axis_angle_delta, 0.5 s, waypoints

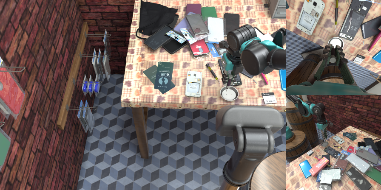R 335 473 93, 1 3 -100, 88 -47 0, 13. Camera -354 90 1116, 32 46 -83, 76 -65 -7

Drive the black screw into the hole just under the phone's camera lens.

position: 0.4 -0.3 -0.6; gripper: 0.0
